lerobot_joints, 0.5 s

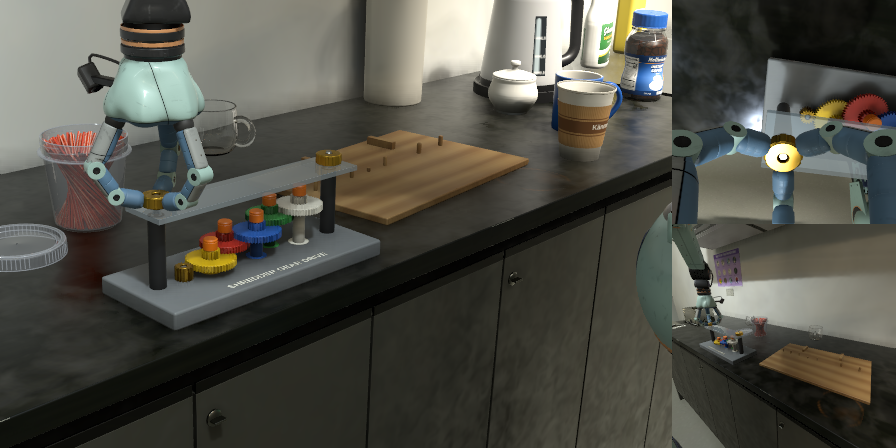R joints -56 48 71 -8 57 168, 328 522 108, 0 0 -100, -30 -95 0, 23, tips 0 -20 132, 17 9 132, -17 9 132. Torso joints 274. Base. Camera -505 1048 447, 69 -64 -34, -67 -74 3
{"j1.pos": -56.5, "j2.pos": 48.1, "j3.pos": 70.8, "j4.pos": -7.8, "j5.pos": 56.8, "j6.pos": 168.3, "grip.pos": 16, "thumb_x.pos": 0.0, "thumb_y.pos": -20.4, "thumb_z.pos": 131.7, "index_x.pos": 17.2, "index_y.pos": 9.1, "index_z.pos": 131.5, "middle_x.pos": -17.0, "middle_y.pos": 9.2, "middle_z.pos": 131.7, "t1.pos": 274.3, "forward.pos": 0.0, "left.pos": 0.0, "turn_left.pos": 0.0}

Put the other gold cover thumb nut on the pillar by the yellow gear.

{"j1.pos": -56.5, "j2.pos": 48.1, "j3.pos": 70.6, "j4.pos": -7.7, "j5.pos": 57.0, "j6.pos": 144.6, "grip.pos": 23, "thumb_x.pos": 0.0, "thumb_y.pos": -24.5, "thumb_z.pos": 131.8, "index_x.pos": 20.3, "index_y.pos": 10.8, "index_z.pos": 131.8, "middle_x.pos": -19.9, "middle_y.pos": 11.0, "middle_z.pos": 132.0, "t1.pos": 274.3, "forward.pos": 0.0, "left.pos": 0.1, "turn_left.pos": 0.0}
